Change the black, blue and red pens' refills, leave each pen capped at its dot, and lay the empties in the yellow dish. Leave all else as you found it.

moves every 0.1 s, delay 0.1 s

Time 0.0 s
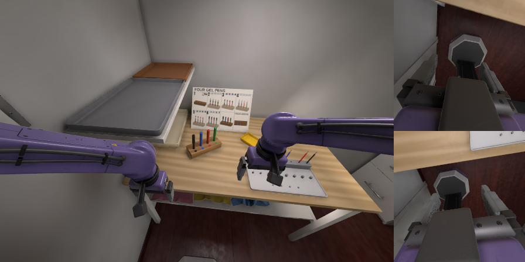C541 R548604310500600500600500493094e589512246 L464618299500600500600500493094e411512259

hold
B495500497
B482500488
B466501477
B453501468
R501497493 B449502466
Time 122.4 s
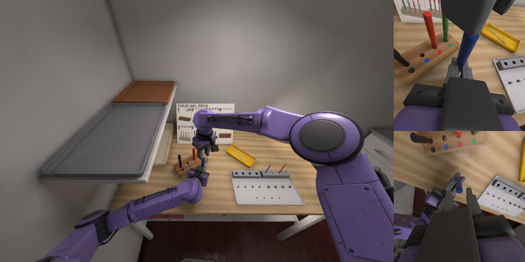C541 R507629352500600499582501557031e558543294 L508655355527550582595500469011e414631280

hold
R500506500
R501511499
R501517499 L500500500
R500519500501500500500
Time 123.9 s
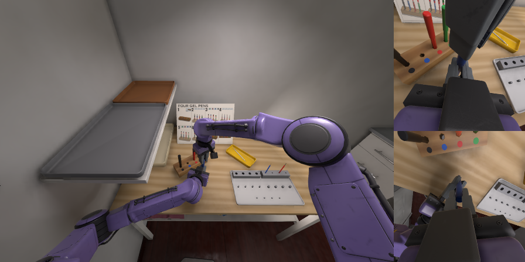C541 R507638352500600500582500557016e557546295 L508656355527550582595500469011e414631280

R500498500
R500495500e503500500
R500490500
R500486500
R500479500
R500471500
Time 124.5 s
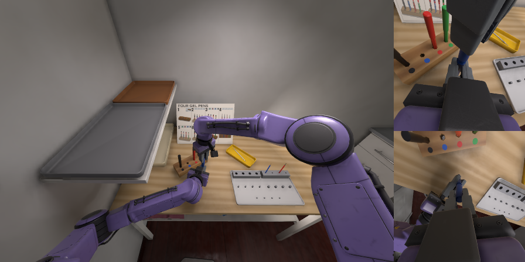C541 R507634352500600500582500557016e558545295 L508655355527550582595500469011e414631280

R500467500
R500469500
R500478499
hold
R500495500
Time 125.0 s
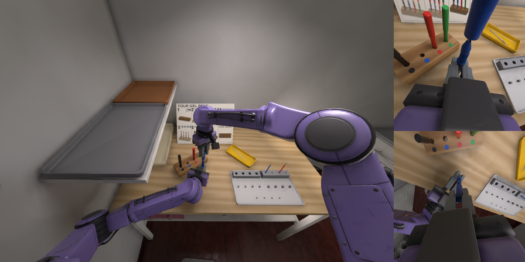C541 R507623352500600500582500557016e559540292 L508655355527550582595500469011e414631280

hold
hold
hold
R509501498
R520502495
R540503490e533490493
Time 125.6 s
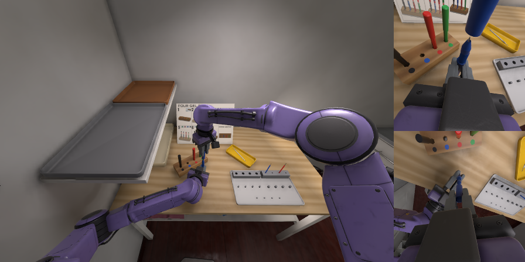C541 R508623352500600500582500557016e561539292 L508655355527550582595500469011e414631280

R556505486e545488488
R567513483e552491486
R567524483e549497487
R556542485e537508496
R540558489e523519506
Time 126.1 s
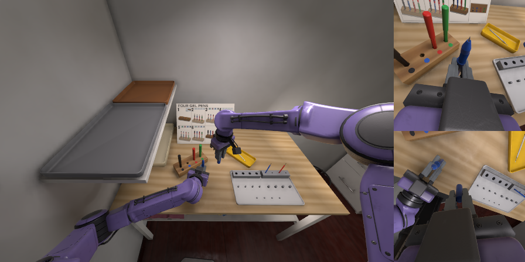C541 R531628347500600501582500557016e579536287 L507655355527550582595500469011e414631280

R522571494e507529516
R510576497e496535521
R503576499e490540523
R501572500e488541521
R499558500e489534516
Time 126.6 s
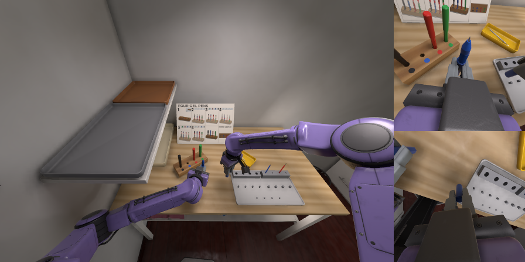C541 R539657344500600499582500557016e579551295 L508656355527550582595500469011e414631280

R499542500e491526511
R499527500
R499518500
R500510500
hold
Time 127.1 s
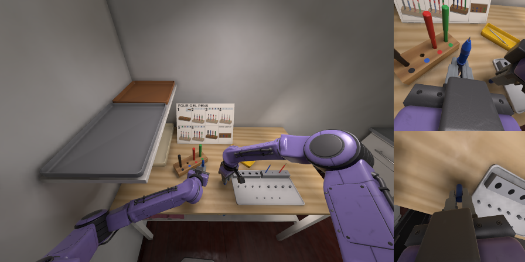C541 R539672344500600500582500557016e576558298 L508655355527550582595500469011e414631280

hold
hold
R500501500500501500514
R500501500500501500511
hold
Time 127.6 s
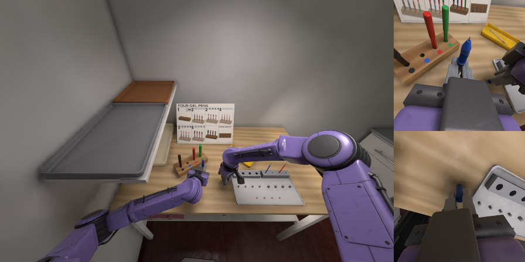C541 R539673344500600500583500556030e576558298 L508655355527550582595500469011e414631280

hold
R500495500
R500488500
R500475500499500500495
R500460500
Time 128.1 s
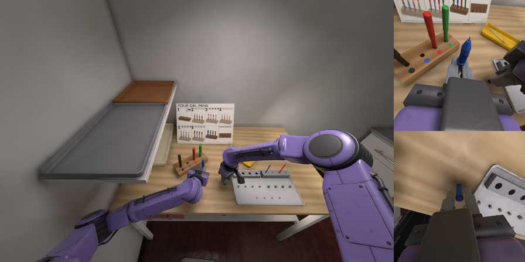C541 R539670344500600500583500556022e577556297 L508655355527550582595500469011e414631280

R500446500e511468486
R499436499e513463481
R498430500e512463479
R496428501e508465478
R489434502500505499500e500469482
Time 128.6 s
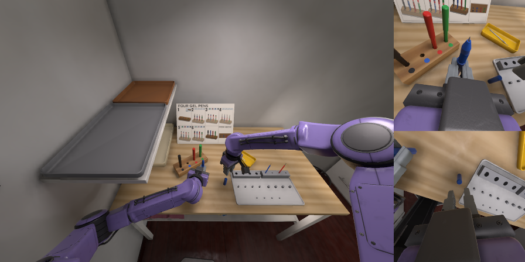C541 R539645345500600500583500556022e581542290 L508655355527550582595500469011e414631280

R481446504500514499500e488475488
R475461505499525500500
R472474507499536500500
R469484508500543500500
R467491508500547500500
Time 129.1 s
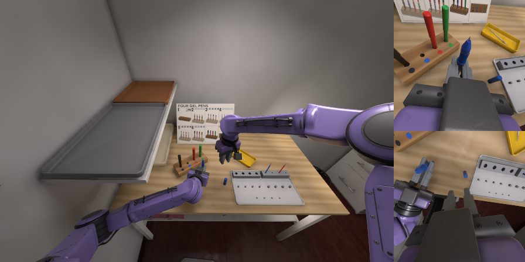C541 R529629347500600500597500523022e572534287 L508655355527550582595500469011e414631280

R463495509500548500500
R462498509500548500500e457502503
R461499510500547500500e458505503
R462500509500546500500e460507502
R466503508501540501500e465508502
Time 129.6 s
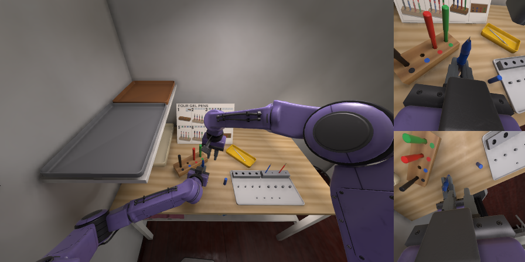C541 R514627350501600499590499457022e554534288 L508655355527550582595500469011e414631280

R474507506501531501500
R483511504501520500500
R492515502
R497515501500504500500
hold
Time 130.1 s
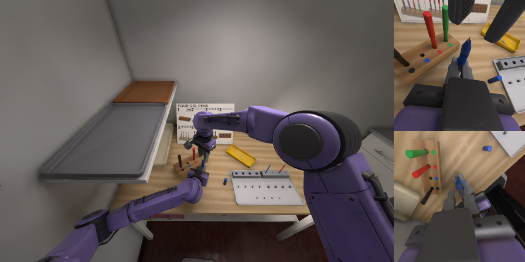C541 R507632352500600499574499432022e546538289 L508656355527550582595500469011e414631280

hold
hold
hold
R500504499
R500509500
R500514499
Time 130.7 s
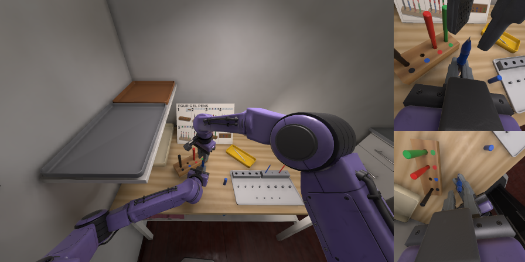C541 R507634352500600500574500432022e546539290 L508655355527550582595500469011e414631280

R500516500
R500515499
R500513500
R500509500
hold
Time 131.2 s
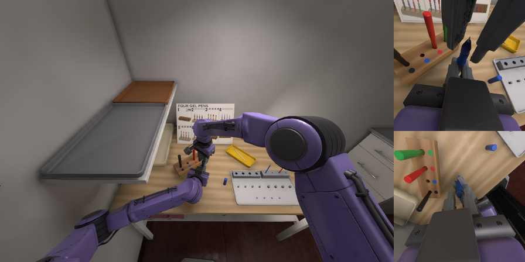C541 R507640352500600499574500432022e545542291 L508656355527550582595500469011e414631280

hold
hold
R500499499501500500478
hold
hold
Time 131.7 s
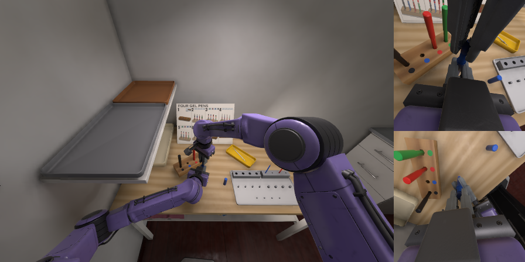C541 R507640352500600500574500432011e545541291 L508655355527550582595500469011e414631280

R500500500
R500500500500487500500
R500500500499465500500
R501500500500444500500
R501500500500433500500e524510510
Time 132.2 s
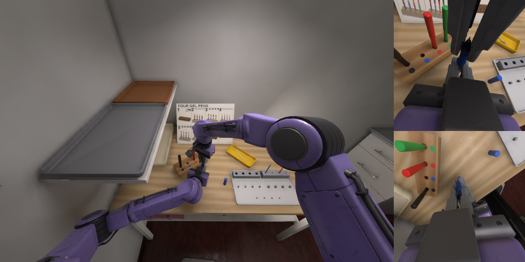C541 R507640352500600500591500458011e547542292 L508655355527550583595500469011e414631280

R501500500500429500500
R500500500499428500500
R500500500499427500500
R500500500500427500500e522516509
R500500500500427500500
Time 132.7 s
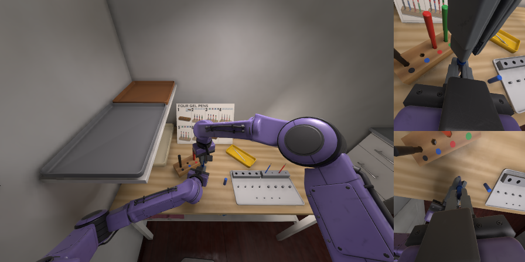C541 R507640352500600500583500556011e556548296 L508656355527550582595500469011e414631280

R501500499500427500500
R501500499500427500500
R500500500500427500500e517519506
R500500500500427500500
R500500500500427500500
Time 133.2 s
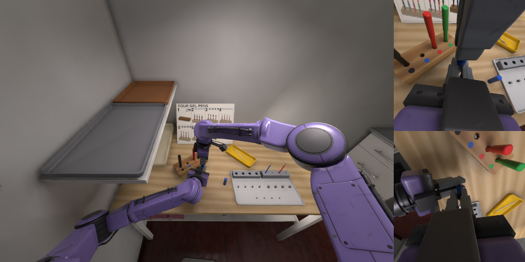C541 R507640352500600500493500600011e564555299 L508655355527550582595500469011e414631280

R500500500500427500500e513520505
R500500500500427500500
R500500499500427500500
R500500500500427500500e510520503
R500500500500427500500
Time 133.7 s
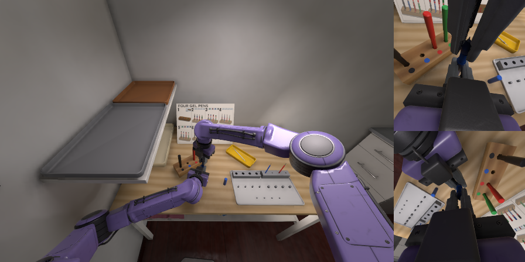C541 R507640352500600500410500545011e569562300 L508655355527550582595500469011e414631280

R500500500500427500500
R500500500500427500500e507520502
R500500499500427500500
R500500499500430500500
R500500500500434500500e506518500
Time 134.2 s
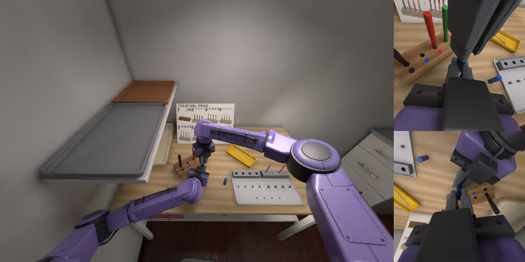C541 R507640352500600500416500446011e572570301 L508655355527550583595500469011e414631280

R500500500500445500500
R500500500500461500500
R500500500500477500514
R500500500500489500508
hold
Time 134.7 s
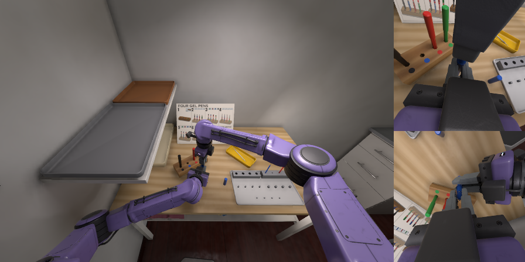C541 R507640352500600500456500410021e572574301 L508656355527550582595500469011e414631280

R500500500
R500500500500513500500
R500500499500535500500
R500500499500556500500e497488500
R500500499500567500500
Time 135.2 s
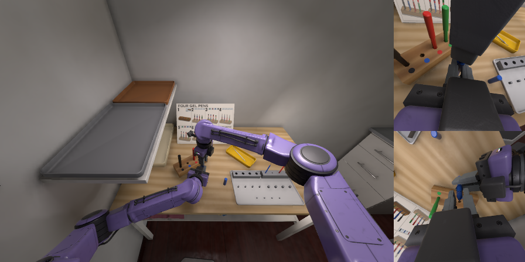C541 R507640352500600500432500426019e572572301 L508656355527550582595500469011e414631280

R500500500500572500500
R500499500500573500500e495481498
R500499500500573500500
R501500500500573500500e494483498
R500500500500573500500
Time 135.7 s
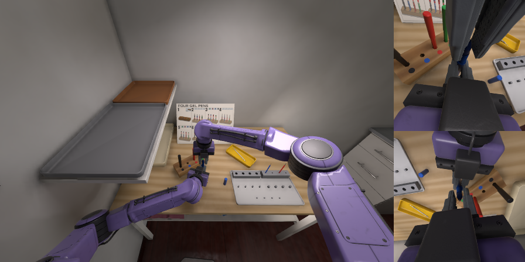C541 R507640352500600500402500520019e570564301 L508655355527550582595500469011e414631280

R500500500500573500500e492483497
R500499500500573500500
R500499500500573500500
R500499500500573500500e488481496
R500500500500573500500
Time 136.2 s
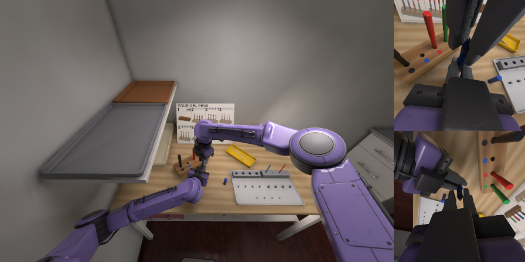C541 R507640352500600500468500595019e565556299 L508655355527550582595500469011e414631280

R500500500500573500500
R501500500500573500500e485483495
R500499500500573500500
R500499500500573500500
R500499500500573500500e482485493
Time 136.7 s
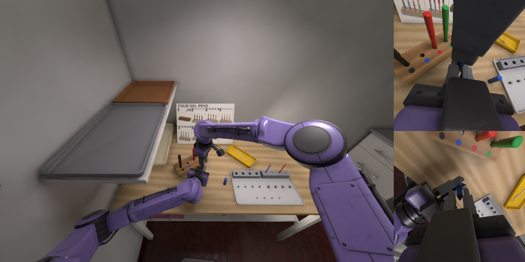C541 R507640352500600500566500575019e559549297 L508656355527550582595500469011e414631280

R500500500500573500500
R500500500500573500500
R501500500500573500500
R501499500500573500500e479489492
R500499500500573500500
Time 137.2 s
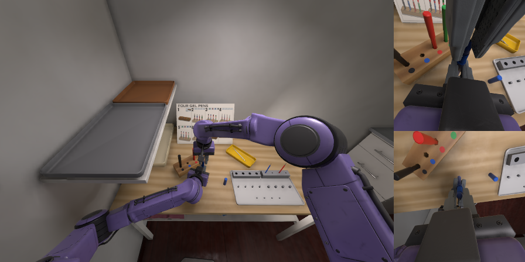C541 R507640352500600500598500481019e550543293 L508655355527550582595500469011e414631280

R500499500500561500500
R500500501500539500500
R500500500
hold
hold
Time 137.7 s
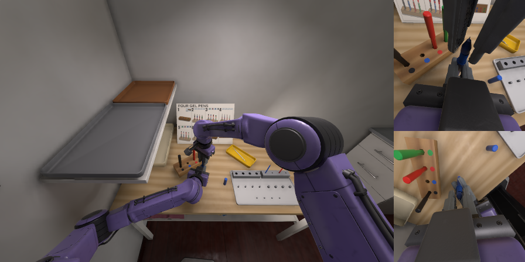C541 R507640352500600500574500432019e545542291 L508656355527550582595500469011e414631280

hold
R500500500500500500481
hold
hold
hold
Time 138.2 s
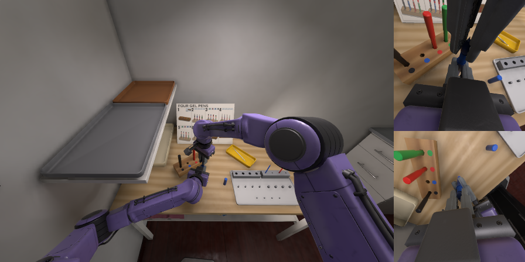C541 R507640352500600500574500432012e545542291 L508656355527550582595500469011e414631280

R500500500500496500500
R500500500500476501500
R500500499500454501500
R501500499500437500500e522508509
R501500499500430500500
R501500500500428500500
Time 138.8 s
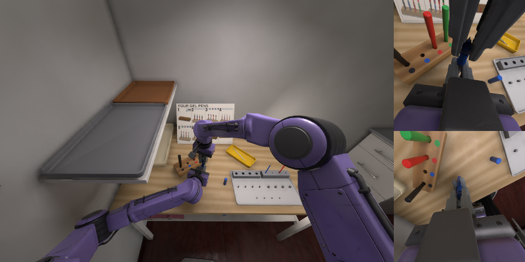C541 R507640352500600500597500476012e551544294 L508656355527550582595500469011e414631280

R500500500499427500500
R500500500499427500500e522517509
R500500500499427500500
R500500500500427500500
R501500500500427500500
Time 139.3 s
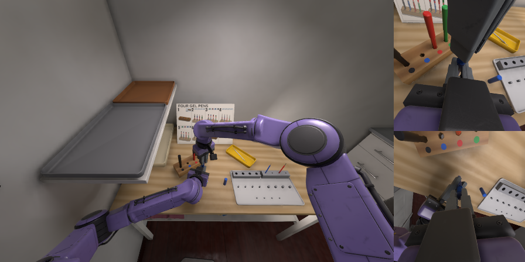C541 R507640352500600499569500572012e559550297 L508656355527550582595500469011e414631280

R500500499500427500500e518519506
R500500499499427500500
R500501499499427500500
R500500500499427500500
R500500500500427500500e512519504
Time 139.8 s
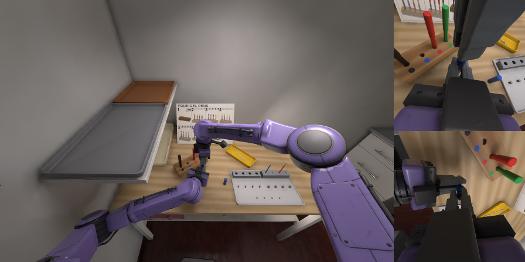C541 R507640352500600500473501596012e565557299 L508655355527550582595500469011e414631280

R500500500500427500500
R500501499500427500500
R501501499499427500500e510521503
R500501499499427500500
R500500500499427500500
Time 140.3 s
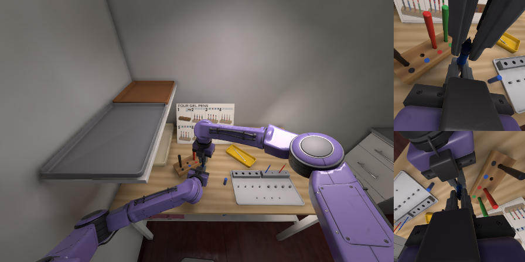C541 R507640352501600500403501525012e570565301 L508655355527550582595500469011e414631280

R500500500500427500500e506519502
R500500500500428500500
R500501499500432500500
R501501499500439500500e505518501
R500501500500453500500
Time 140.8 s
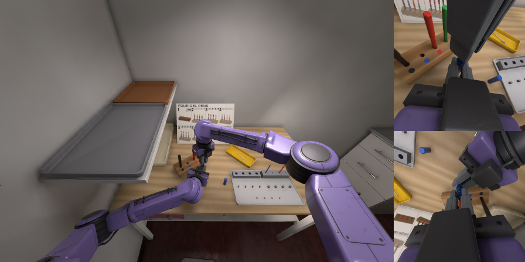C541 R507640352501600500428501431012e572572301 L508655355527550582595500469011e414631280

R500501500500469500514
R500501500499484500508
hold
R500500499500498500500
R500500499500503500500
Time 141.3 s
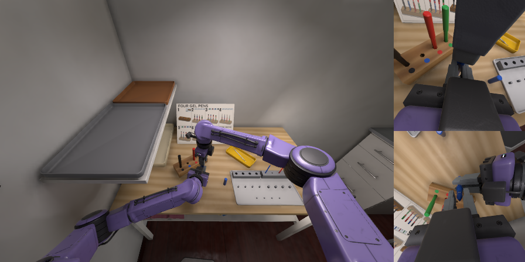C541 R507641352500600500457500410020e572575301 L508656355527550582595500469011e414631280

R500499500500523500500
R500499500500546500500
R500499500500563500500e496485500
R500500500500570500500
R500500500500572500500
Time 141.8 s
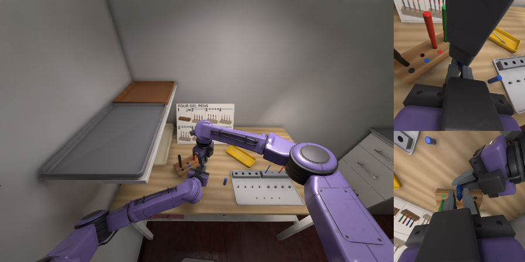C541 R507640352500600500419500441020e572570301 L508656355527550582595500469011e414631280

R501500500501573500500e494481499
R500499500500573500500
R500499499500573500500e493482498
R500499500500573500500
R500500500500573499500e491483497
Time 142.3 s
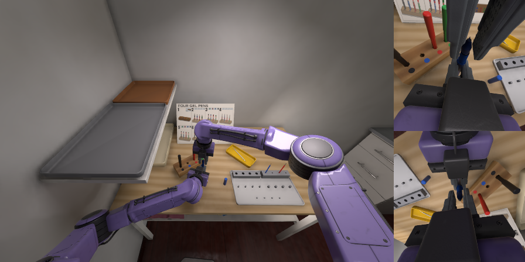C541 R507640352500600500408500540020e569562300 L508655355527550582595500469011e414631280

R500500500500573499500
R500500500500573500500
R500499500500574500500e488482496
R500499500500574500500
R500499500500573500500
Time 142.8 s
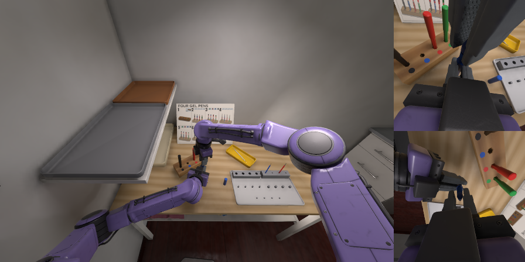C541 R507640352500600500488500599020e564555299 L508656355527550582595500469011e414631280

R500500500500573500500e485483494
R501500500500573500500
R500500500500573500500
R501499500500573500500e481484493
R500499500500573500500
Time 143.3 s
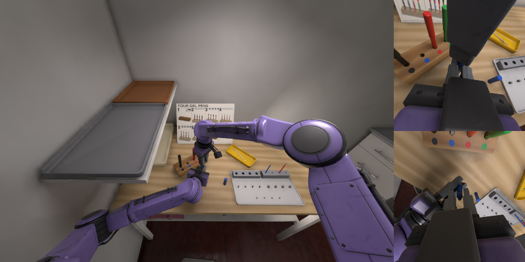C541 R507640352500600500580500560020e557547296 L508655355527550582595500469011e414631280

R500499500500573500500
R500500500500573500500e479488492
R500500500500573500500
R500499500500569500500
R500498500500550500500
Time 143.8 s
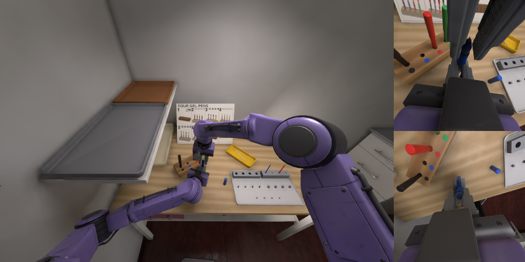C541 R507640352500600500592500461020e548542292 L508656355527550582595500469011e414631280

hold
R500498500
hold
hold
hold
